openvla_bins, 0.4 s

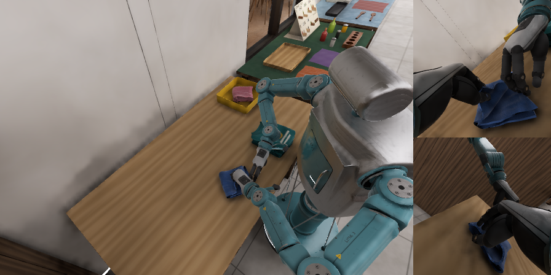R 230 186 989, -16 89 43, -56 28 -78, 23, tips 15 28 125, 21 66 125, 4 66 125. L 140 194 945, -6 34 94, 58 78 -25, 0, tips 16 -37 125, 20 -51 126, 4 -52 127. Base. Camera 1719, -7 -66 -75

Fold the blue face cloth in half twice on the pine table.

126 113 130 143 131 110 61 128 128 128 128 128 128 128 128 128 128 128 128 128 128 128 1 128 128 128 128 128 128 128 128 128 128 128 128
